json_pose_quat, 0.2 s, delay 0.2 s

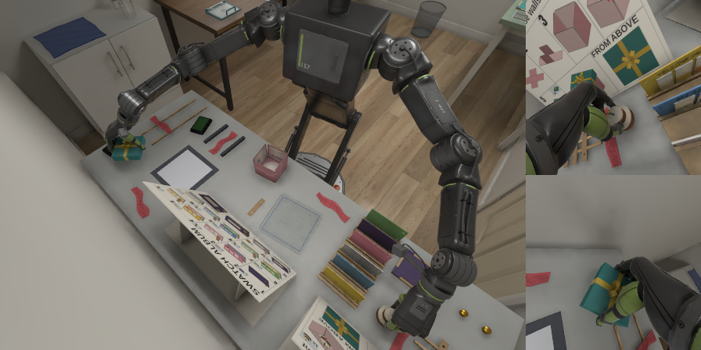R 617 -495 87, 0 1 -100, 59 -81 0, 94, tips 14 -10 124, 21 100 126, 4 98 126, -13 99 122, -28 96 107. L 622 511 53, 3 0 -100, -100 8 -3, 18, tips 15 -22 124, 15 -68 125, 7 -44 66, -10 -41 58, -21 -41 53. Base. Camera 848 280 838, -45 -31 -84, -54 84 -3
{"right": {"position": [0.617, -0.495, 0.087], "rotation": [0.002, -0.952, -0.308, -0.003], "gripper": 0.094, "thumb": [0.014, -0.010, 0.124], "index": [0.021, 0.100, 0.126], "middle": [0.004, 0.098, 0.126], "ring": [-0.013, 0.099, 0.122], "little": [-0.028, 0.096, 0.107]}, "left": {"position": [0.622, 0.511, 0.053], "rotation": [0.010, -0.680, 0.733, -0.012], "gripper": 0.018, "thumb": [0.015, -0.022, 0.124], "index": [0.015, -0.068, 0.125], "middle": [0.007, -0.044, 0.066], "ring": [-0.010, -0.041, 0.058], "little": [-0.021, -0.041, 0.053]}, "base": [0.000, 0.000, 0.000]}

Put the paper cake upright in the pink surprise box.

{"right": {"position": [0.613, -0.489, 0.119], "rotation": [0.002, -0.947, -0.321, -0.002], "gripper": 0.079, "thumb": [0.013, 0.005, 0.126], "index": [0.021, 0.095, 0.127], "middle": [0.005, 0.091, 0.126], "ring": [-0.013, 0.094, 0.123]}, "left": {"position": [0.620, 0.508, 0.110], "rotation": [0.009, -0.674, 0.739, -0.011], "gripper": 0.003, "thumb": [0.016, -0.036, 0.121], "index": [0.017, -0.055, 0.122], "middle": [0.007, -0.044, 0.063], "ring": [-0.011, -0.042, 0.057], "little": [-0.021, -0.041, 0.051]}}
